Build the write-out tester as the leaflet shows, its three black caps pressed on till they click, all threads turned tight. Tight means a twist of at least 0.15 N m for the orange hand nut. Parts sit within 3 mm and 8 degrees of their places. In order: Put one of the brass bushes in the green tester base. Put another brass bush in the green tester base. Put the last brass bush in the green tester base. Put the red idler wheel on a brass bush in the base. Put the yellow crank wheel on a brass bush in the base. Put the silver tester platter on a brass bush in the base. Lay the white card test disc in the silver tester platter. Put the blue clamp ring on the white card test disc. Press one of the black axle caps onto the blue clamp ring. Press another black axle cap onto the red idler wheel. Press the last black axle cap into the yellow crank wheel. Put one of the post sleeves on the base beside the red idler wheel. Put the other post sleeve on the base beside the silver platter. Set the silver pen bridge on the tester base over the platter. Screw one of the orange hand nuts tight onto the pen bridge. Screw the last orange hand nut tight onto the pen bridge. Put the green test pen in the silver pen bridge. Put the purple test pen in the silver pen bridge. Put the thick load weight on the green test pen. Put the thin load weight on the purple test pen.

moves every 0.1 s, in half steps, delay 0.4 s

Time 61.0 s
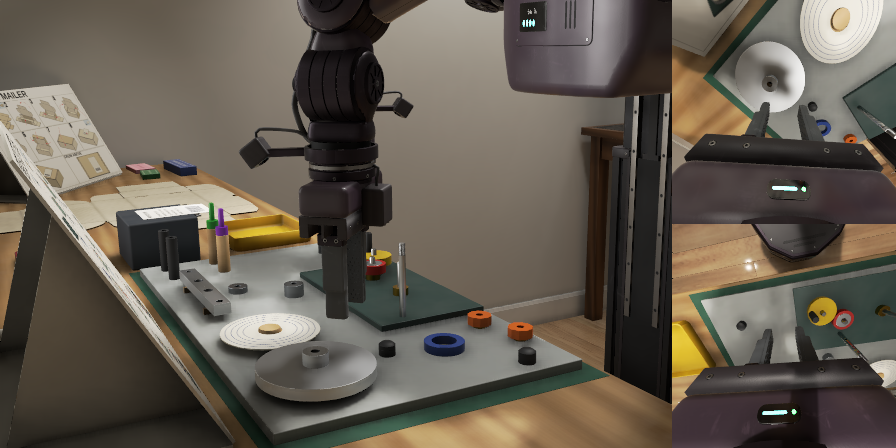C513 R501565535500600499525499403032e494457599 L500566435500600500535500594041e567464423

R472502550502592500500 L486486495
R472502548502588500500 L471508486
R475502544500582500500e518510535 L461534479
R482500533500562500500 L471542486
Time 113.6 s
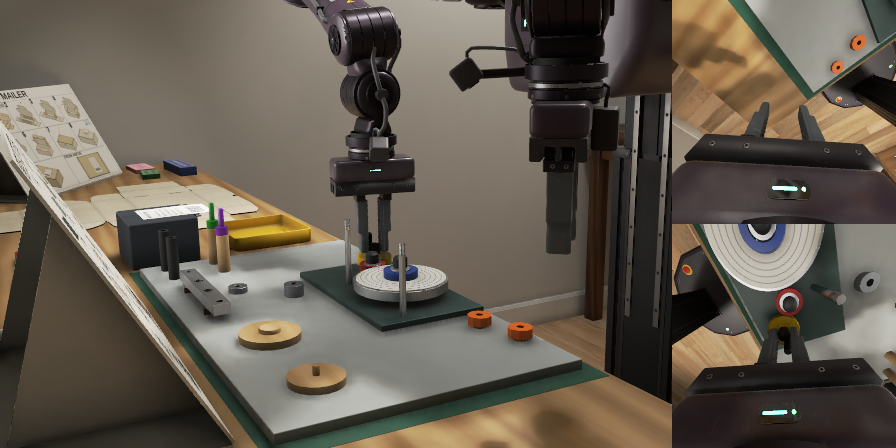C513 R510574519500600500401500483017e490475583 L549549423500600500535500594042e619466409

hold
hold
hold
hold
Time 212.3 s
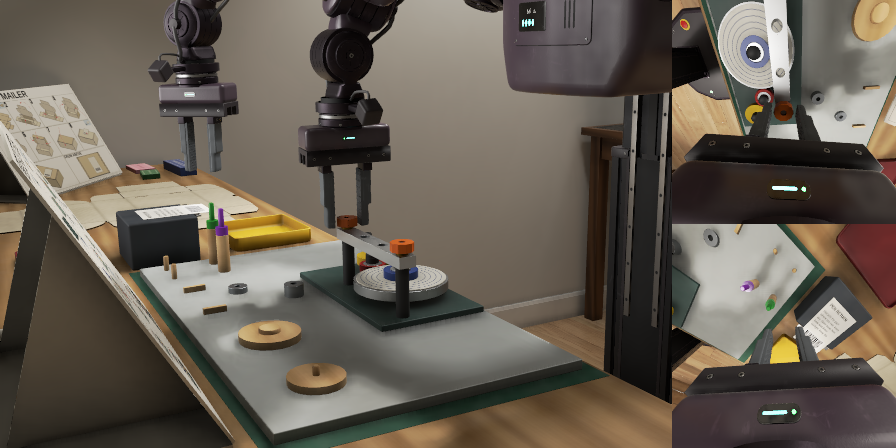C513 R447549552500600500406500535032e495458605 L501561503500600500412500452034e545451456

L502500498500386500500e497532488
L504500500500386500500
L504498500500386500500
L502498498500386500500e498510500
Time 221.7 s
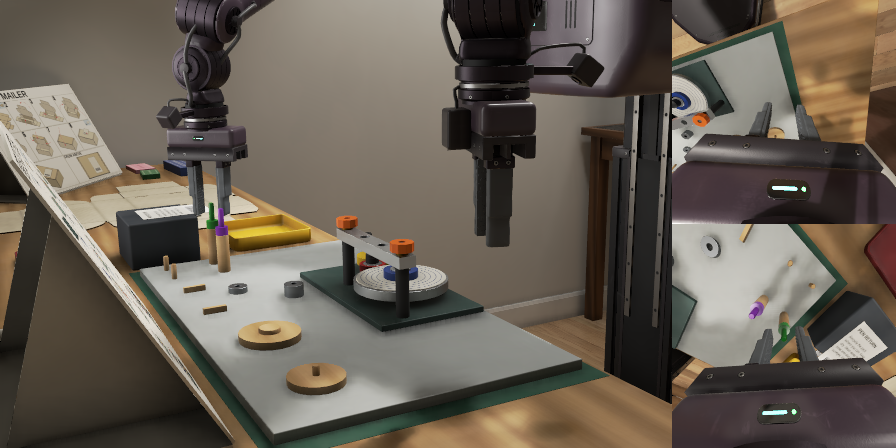C513 R450564543500600500406500535032e492467598 L535549430500600500506500400034e603457411

hold
hold
R502498502500500500468
hold
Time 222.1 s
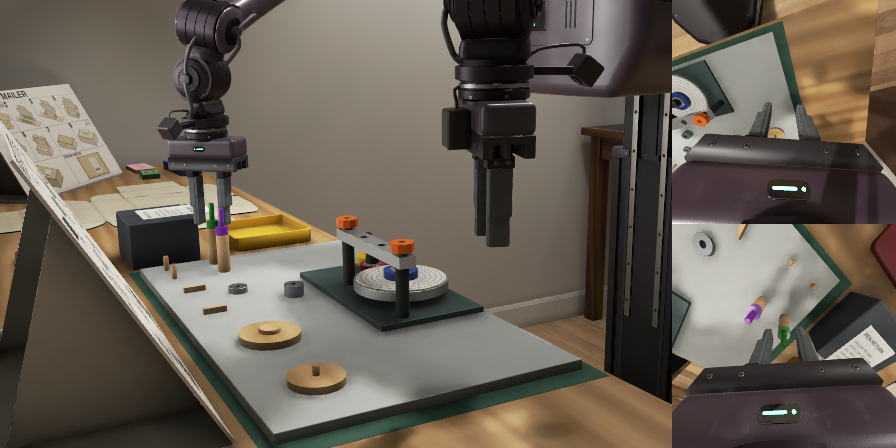C513 R450569543500600500406500535032e491469598 L535549430500600500506500400034e603457411

hold
hold
hold
hold
hold
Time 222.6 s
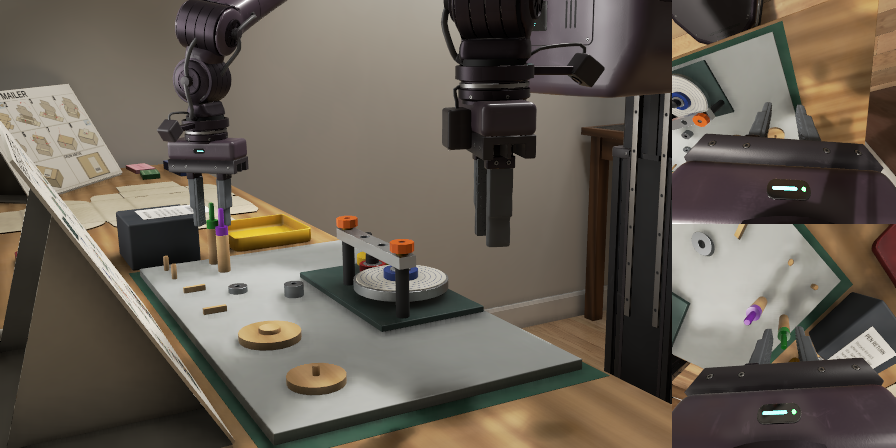C513 R450569544500600500406500535030e491469598 L535549430500600500506500400034e603457411

hold
R502476502e502482498
R502450500
R504426500
R510416495
R530432476
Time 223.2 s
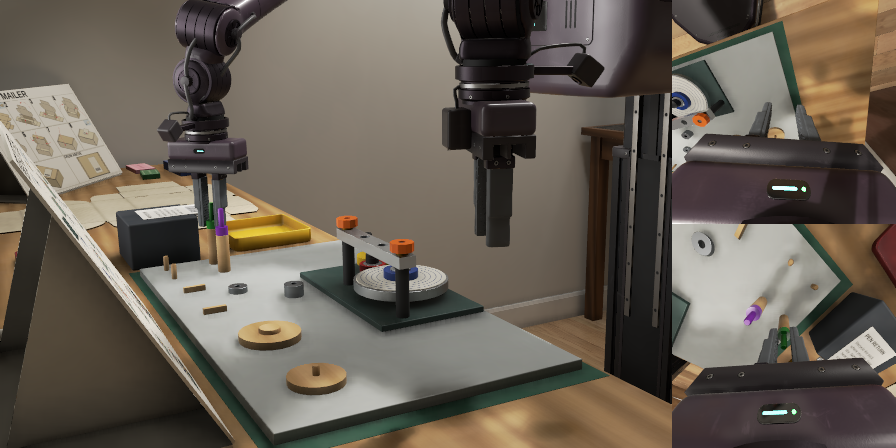C513 R450568544500600500406500535016e491467598 L535549430500600500506500400034e603457411

R553456456
R568474441e500482472
R575482433e503468458
R579486431e501476454
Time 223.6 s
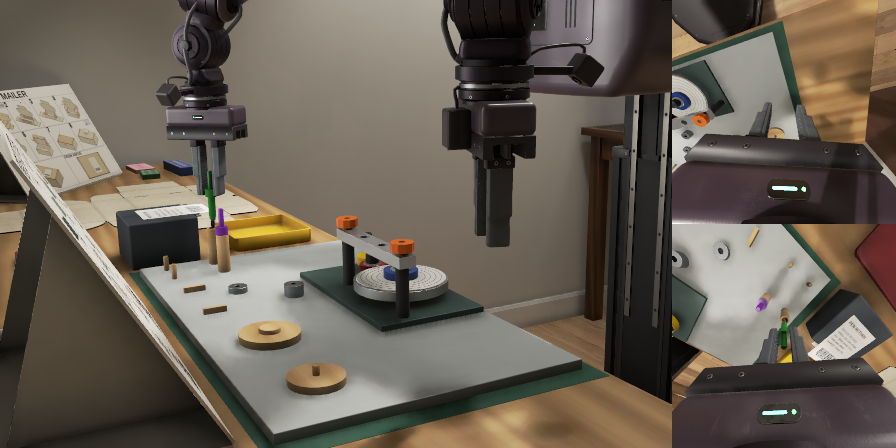C513 R452552542499600500406500535016e493460600 L535549430500600500506500400034e603457411

R579486431e499490454
R579488433e500492448
R579488433e506478440 L502498502
R579486431e511478437
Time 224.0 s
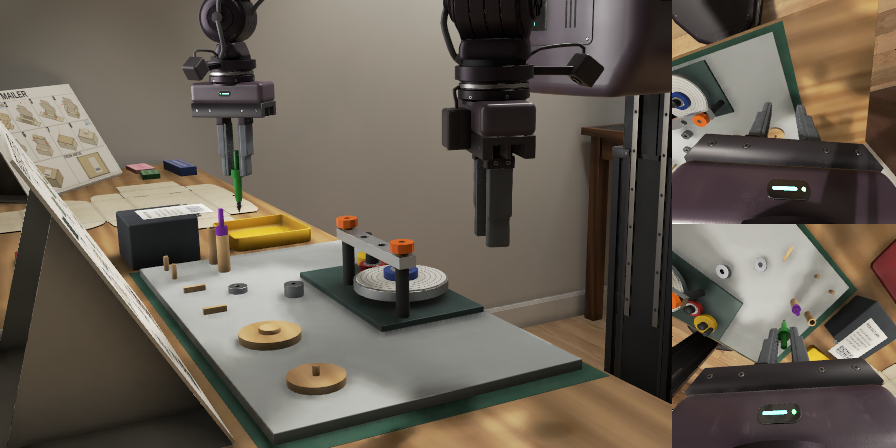C513 R464547530500600500406499535016e493455595 L535549430500600500506500400034e603457411

R577486433e511488437
R577488433
R577488435
R566496445
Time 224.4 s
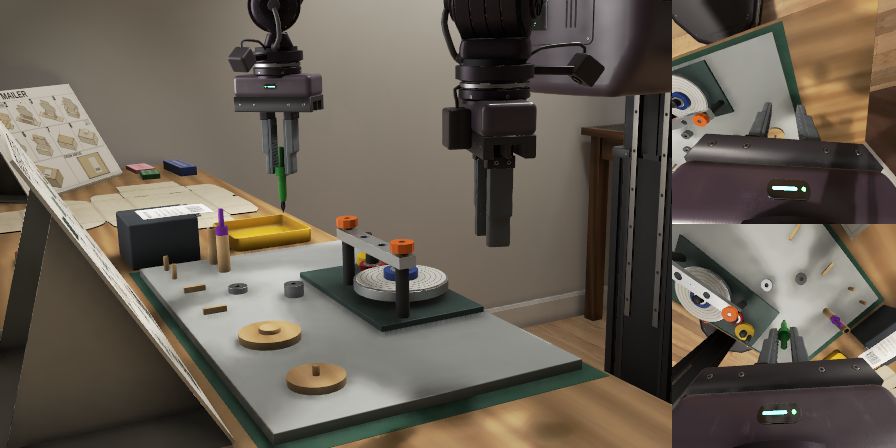C513 R484544513500600501406499535016e495450580 L535549430500600500506500400034e603457411

R553504456
R532518474
R513526493
R504518502
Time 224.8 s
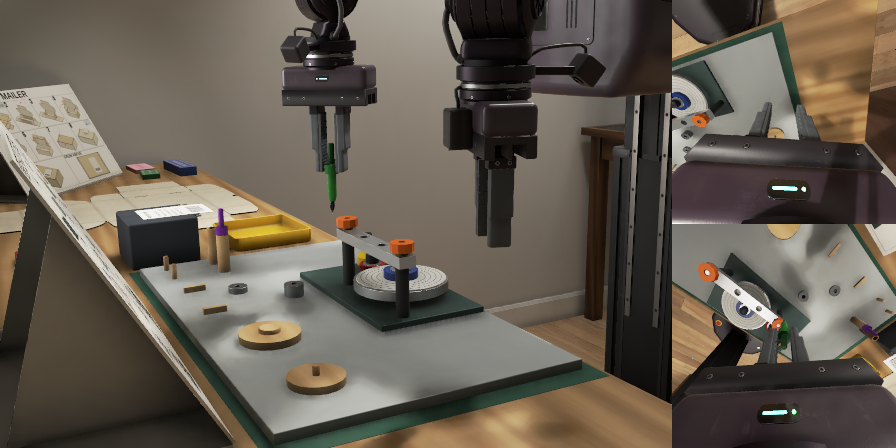C513 R501542497499600501406499535016e497450566 L535549430500600500506500400034e603457411

hold
hold
R502498502
hold
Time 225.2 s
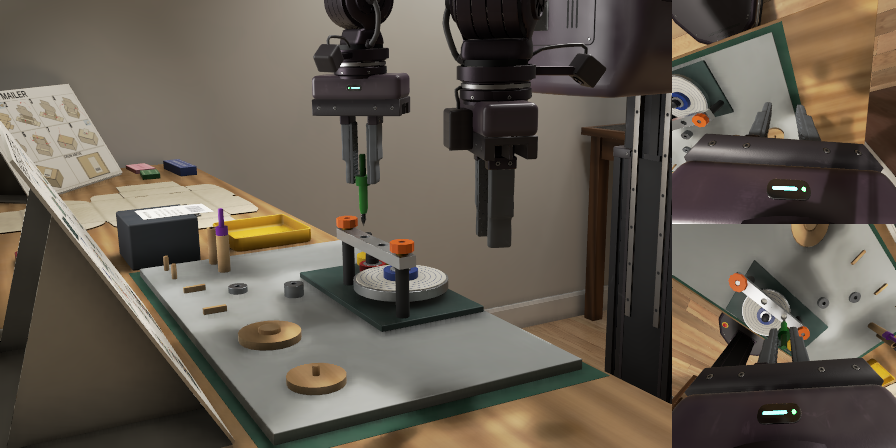C513 R506546492500600501406499535016e498453561 L535549430500600500506500400034e603457411

hold
hold
hold
hold
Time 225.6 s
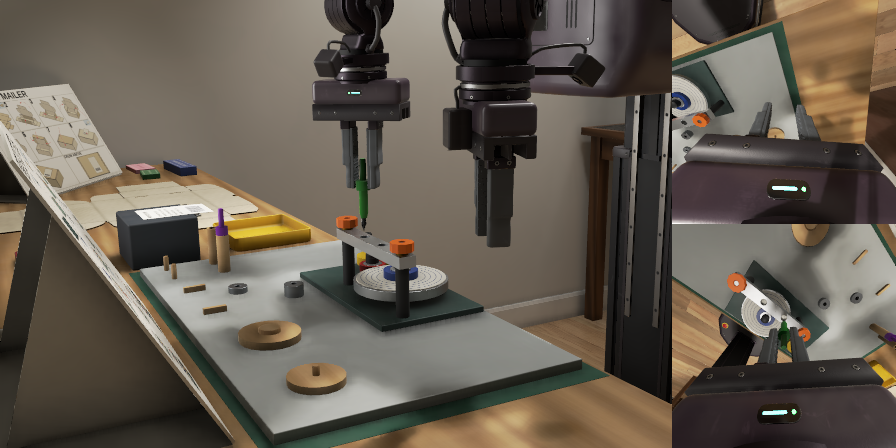C513 R506546492500600501406499535016e498453561 L535549430500600500506500400034e603457411

R500498504
R500498506
hold
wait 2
R502500502
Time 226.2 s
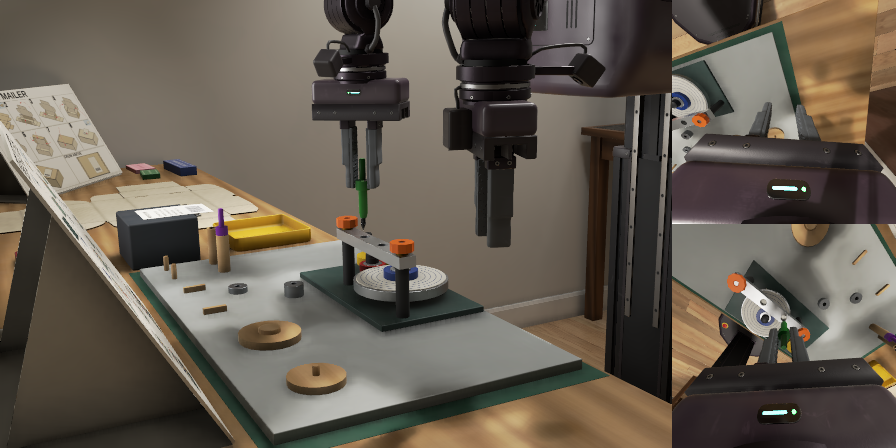C513 R506546492500600501406500535016e498453562 L535549430500600500506500400034e603457411

R502502502e502496496
R502506504
R502508504
R500510502
R500510502
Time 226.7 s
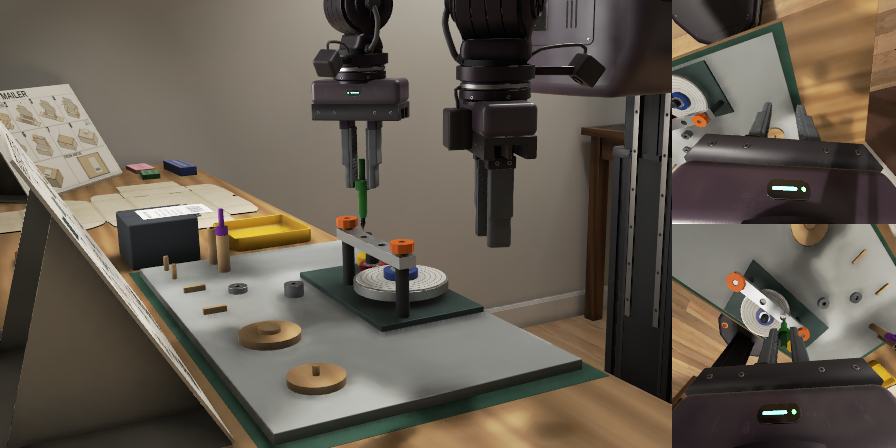C513 R506547492500600501406500535016e497453562 L535549430500600500506500400034e603457411

R502510502
R502508504
R502508504
R502506502
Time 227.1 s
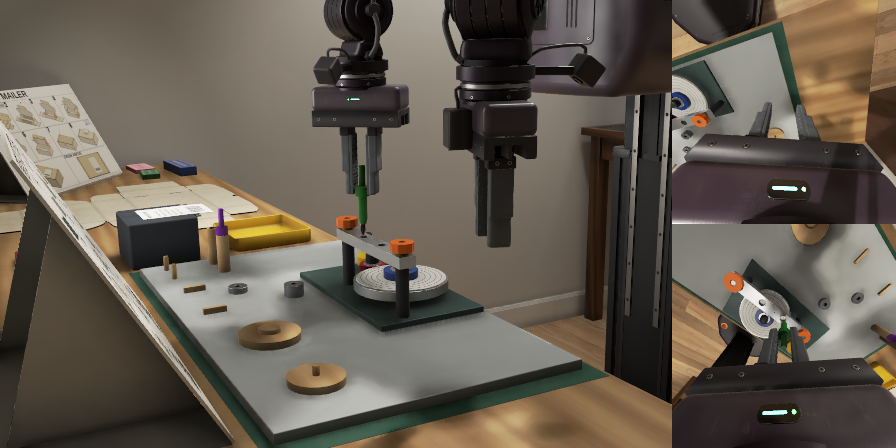C513 R506549492500600501406500535016e497454561 L535549430500600500506500400034e603457411

R500502502
hold
hold
R502520504
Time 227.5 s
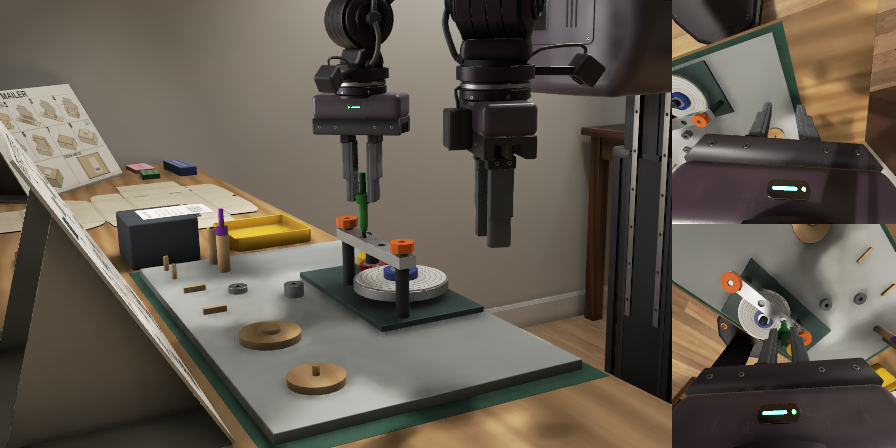C513 R506551493500600501406500535016e497455561 L535549430500600500506500400034e603457411

R502542502
R502546502
R500538502498500500510
R500520504498500500509
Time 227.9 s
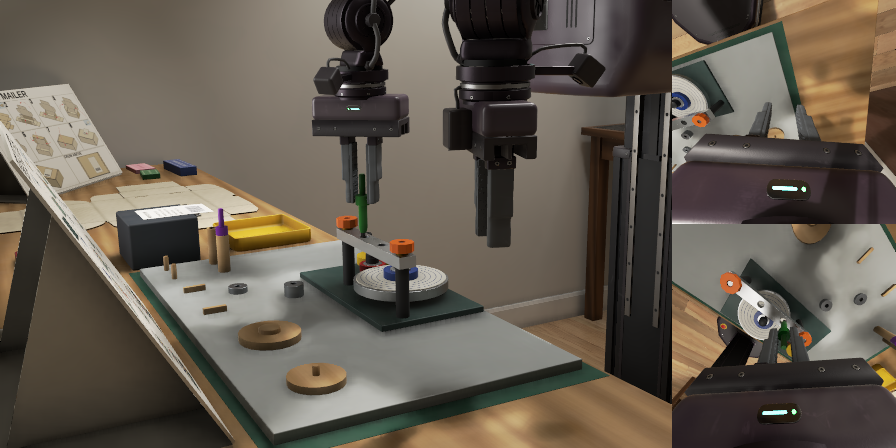C513 R506553493500600501406500535017e497456561 L535549430500600500506500400034e603457411

hold
R502500504
R502500502
hold
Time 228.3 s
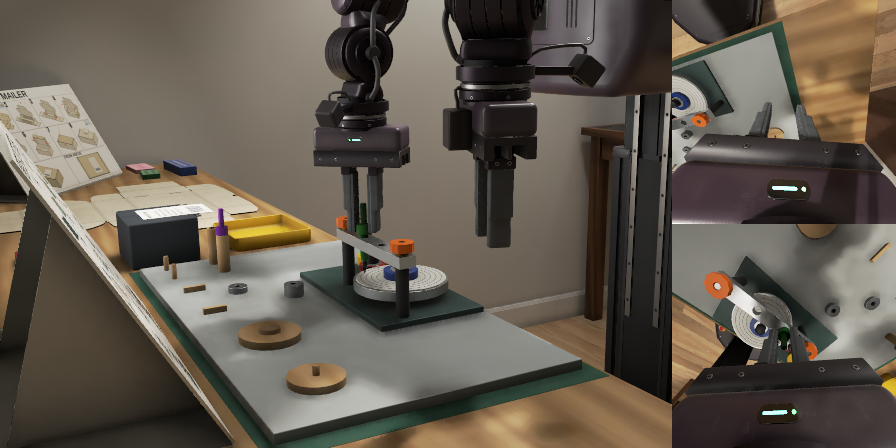C513 R506561492500600500406500535016e496461560 L535549430500600500506500400034e603457411

hold
hold
hold
R502474502
R500452504500500500507e508470503
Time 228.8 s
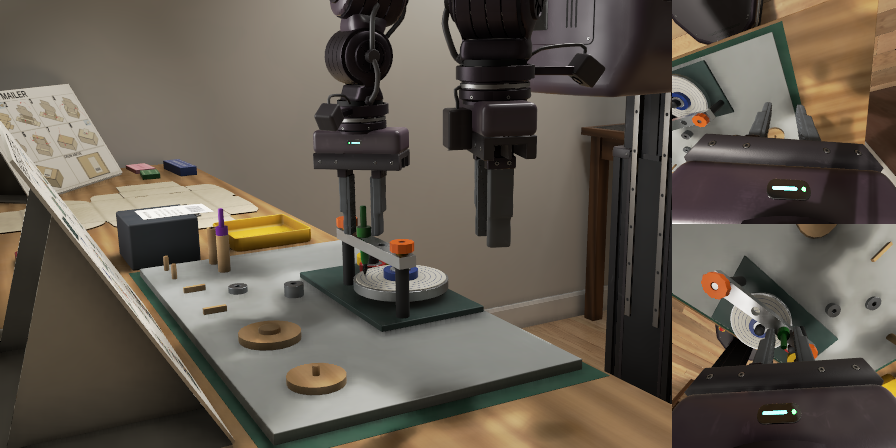C513 R506561492500600500406500535025e496461559 L535549430500600500506500400034e603457411

R495442508
R485444515
R462468533
R438498552
R423512561
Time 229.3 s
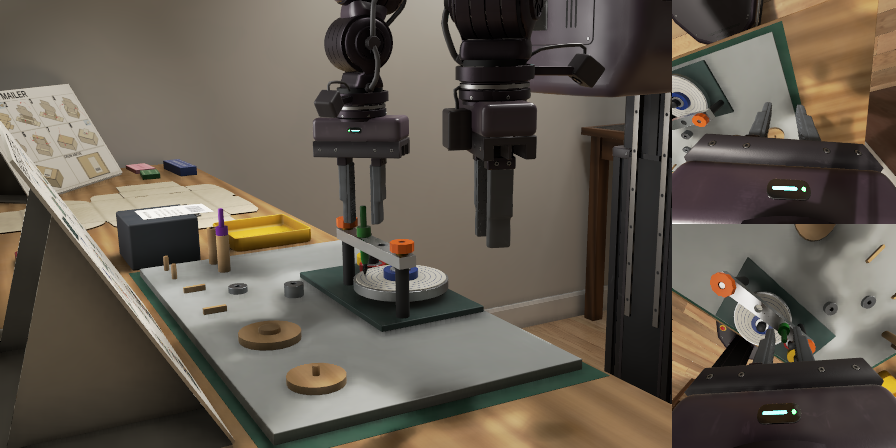C513 R506555493500600500406500535025e497456561 L535549430500600500506500400034e603457411

R419514564e490500549
R421514565
R423512563500498502500
R421514565
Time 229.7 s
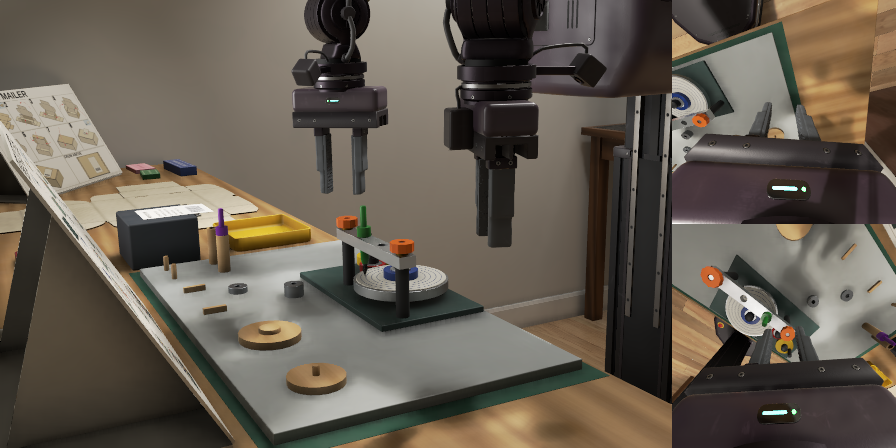C513 R496550501500600500406500535032e494454572 L535549430500600500506500400034e603457411

R421514565
R421514565e498506526
R423516563
R434522551e493528518
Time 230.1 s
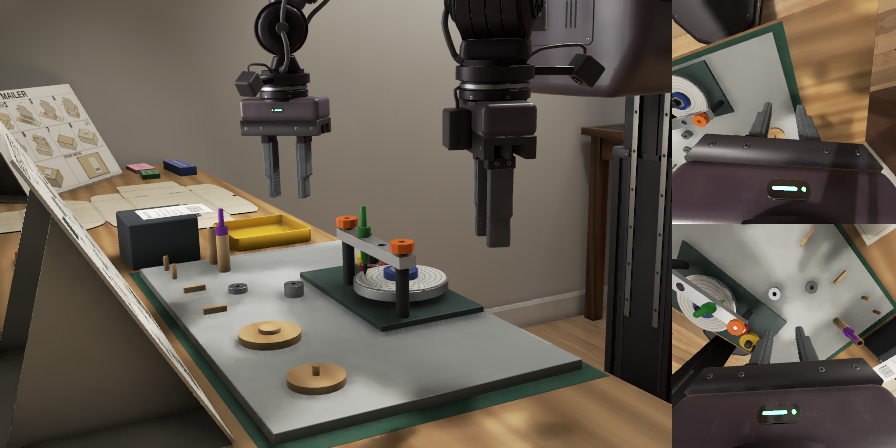C513 R478553515500600500406500534032e493455583 L535549430500600500506500400034e603457411

R453530539e491534509
R474534524e492532499
R493532510e495522492
R502518502
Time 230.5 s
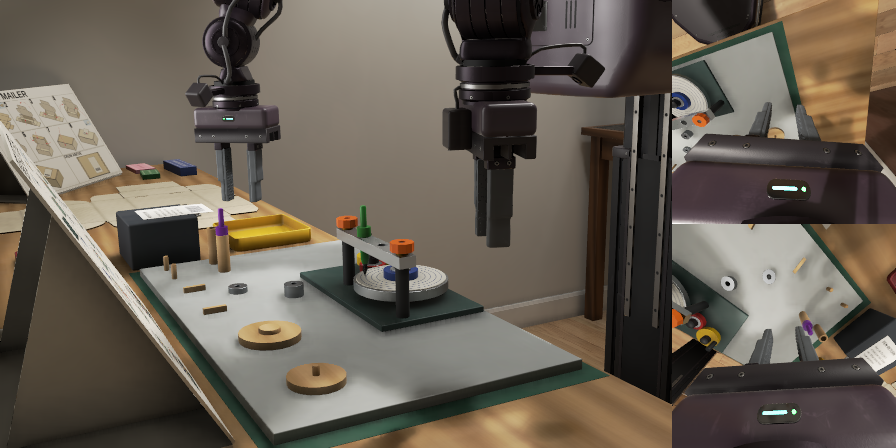C513 R460557528500600500406500534032e492458590 L535549430500600500506500400034e603457411

hold
R502498500
hold
hold
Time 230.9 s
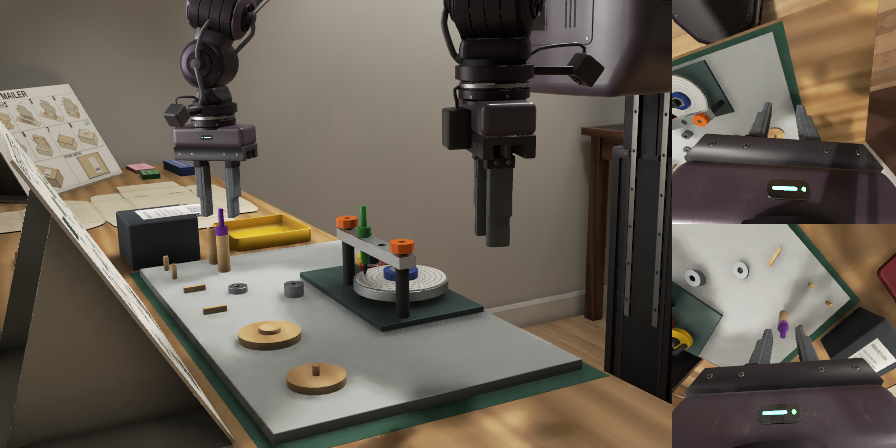C513 R455564533500600500406500534032e491462590 L535549430500600500506500400034e603457411

hold
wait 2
R502498500
hold
hold
